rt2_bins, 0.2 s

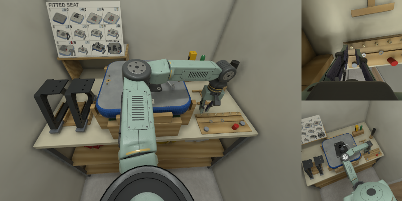R 647 -334 796, 0 0 -100, -16 -99 0, 20. Base. Head -4 47. Camera 236 -6 1328, 68 -5 -73, -7 -100 0

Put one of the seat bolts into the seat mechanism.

0 127 128 119 127 128 125 212 128 128 128 128 128
